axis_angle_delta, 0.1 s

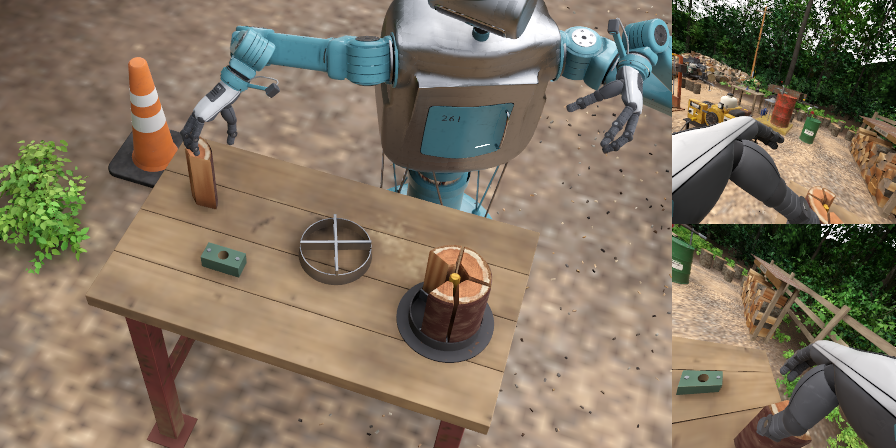R 277 -589 1002, 22 -6 -97, 41 -90 15, 67, tips 15 6 125, 22 87 125, 4 87 125. L 465 138 1208, 31 -82 -49, -95 -29 -11, 96, tips 15 12 123, 21 -106 124, 4 -106 125. Base. Camera 1598 -474 2391, -61 7 -79, 8 100 3

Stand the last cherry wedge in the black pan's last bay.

right position: -3.1 -2.5 -0.7; rotation: 0.72 -0.02 -0.70 2.9; gripper: 6.7; thumb: 0.0 -0.1 0.0; index: 0.0 0.0 0.0; middle: 0.0 0.0 0.0
left position: 0.0 0.0 0.0
base: 0.0 0.0 0.0
